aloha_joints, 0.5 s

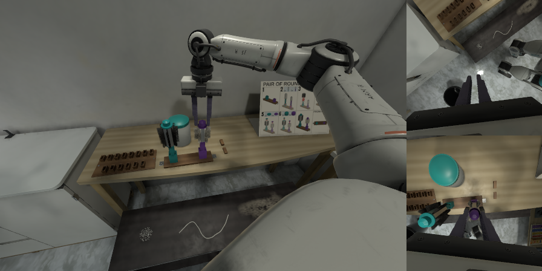R joints 109 50 -100 85 -78 96 74, 510 -308 214, 0 0 -100, -63 -78 0, 36. L joints 121 57 -101 104 -70 95 -7, 441 268 268, 6 -8 -100, -81 -59 0, 15. Torso joints 266. Base. Head -35 40. Camera 139 -49 525, 62 -44 -64, -58 -81 0
[2.111, 0.993, -1.764, 1.808, -1.215, 1.658, -0.124, 0.12, 1.901, 0.864, -1.739, 1.486, -1.365, 1.674, 1.295, 0.28, 0.266, 0.000, 0.000, 0.000, -0.619, 0.699]

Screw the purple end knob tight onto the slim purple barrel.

[2.111, 0.993, -1.764, 1.808, -1.215, 1.658, -0.124, 0.12, 1.867, 0.866, -1.687, 1.485, -1.390, 1.698, 0.286, 0.28, 0.266, 0.000, 0.000, 0.000, -0.619, 0.699]
